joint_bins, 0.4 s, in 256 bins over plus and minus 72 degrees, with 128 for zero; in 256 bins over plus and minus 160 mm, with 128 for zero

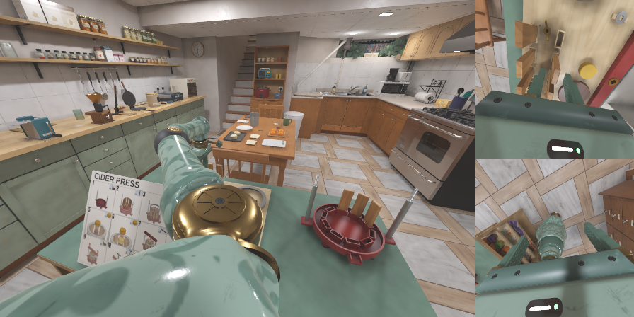R joints 151 93 -120 131 -129 141 -159, 298 -395 270, 0 1 -100, -57 -82 -1, 110. L joints 91 118 -102 43 134 -97 -70, -23 814 132, 0 -1 -100, -38 -92 0, 36. Torso joints 343. Base. Head 84 28. Camera 73 91 559, 9 88 -46, 100 -10 0

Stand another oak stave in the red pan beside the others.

128 128 128 128 128 128 128 255 135 127 119 125 126 133 125 84 128 128 128 128 128 128
